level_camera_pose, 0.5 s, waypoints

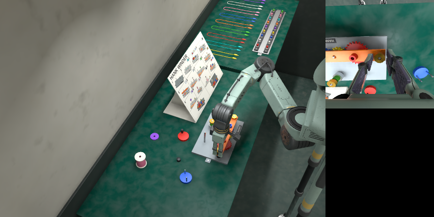R 185 1291 945, 0 100 0, -46 0 -89, 35. Base. Camera 1361, -4 73 69, 100 6 0
R546823486500600500454500411035 B500500500

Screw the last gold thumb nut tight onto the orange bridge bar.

R546823486500600500565500424035
